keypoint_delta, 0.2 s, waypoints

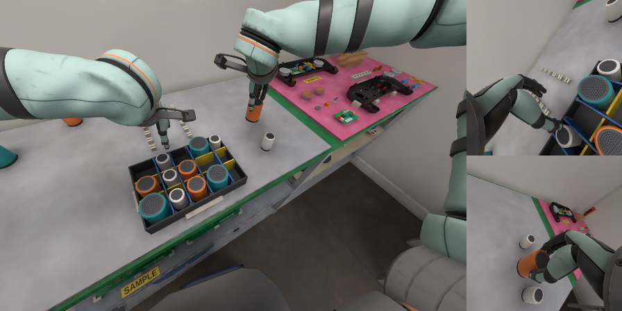R 86 263 398, -1 100 0, 47 1 88, 37, tips 13 12 104, 18 61 105, 4 62 105. L -149 298 284, -1 100 -1, 28 -1 -96, 62, tips 12 -2 105, 18 -76 106, 3 -77 106. Base. Head -17 38. Camera 413, 6 79 60, 100 -8 0

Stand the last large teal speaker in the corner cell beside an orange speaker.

R467498462508501512493500486t501520496i500488497m500493498 L446501495498500495503500506t500500500i500500500m501500500 B500500500
